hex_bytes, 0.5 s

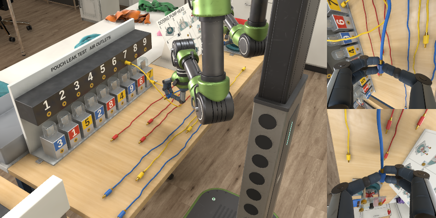R 301 810 1706, -12 94 31, -97 -17 16, 5, tips 0 -10 125, 12 12 130, -12 13 131. L 9 810 1222, -41 86 31, 55 50 -67, 5, tips 0 10 125, 12 -11 131, -12 -12 131. Base. Camera 971, -1 58 81, 100 2 0

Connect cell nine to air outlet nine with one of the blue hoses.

9589F358C6D58B2525FFF8007B586680084C84080084184179A6436789D18B7BEFFFF8008278268007E781A8007E781A800800800
